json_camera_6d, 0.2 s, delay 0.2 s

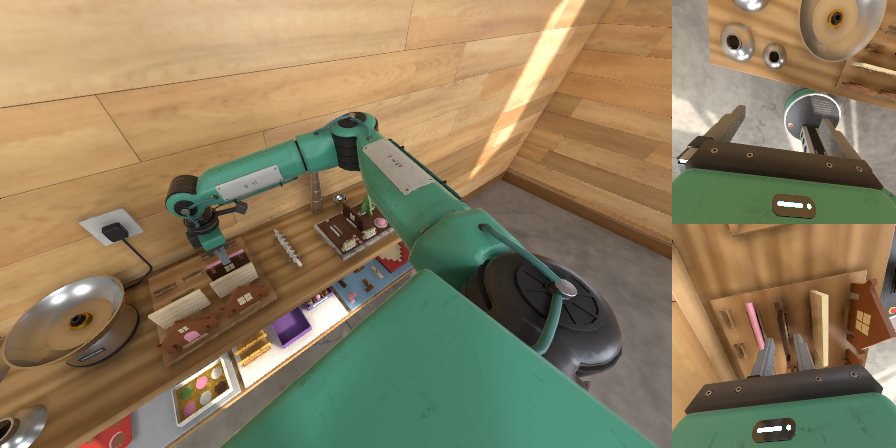R -311 88 621, -1 70 72, 60 58 -55, 28. L -539 206 196, 0 70 71, 78 -45 44, 110. Base. Camera 600, 0 -70 -71
{"right": {"position": [-0.311, 0.088, 0.621], "rotation": [0.798, -0.428, 0.424, 0.603, 0.575, -0.553], "gripper": 0.028}, "left": {"position": [-0.539, 0.206, 0.196], "rotation": [-0.631, -0.553, 0.545, 0.776, -0.450, 0.442], "gripper": 0.110}, "base": [0.000, 0.000, 0.000]}

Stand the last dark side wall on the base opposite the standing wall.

{"right": {"position": [-0.312, 0.110, 0.644], "rotation": [0.798, -0.425, 0.427, 0.603, 0.570, -0.559], "gripper": 0.028}, "left": {"position": [-0.539, 0.206, 0.196], "rotation": [-0.631, -0.553, 0.545, 0.776, -0.450, 0.442], "gripper": 0.110}, "base": [0.000, 0.000, 0.000]}
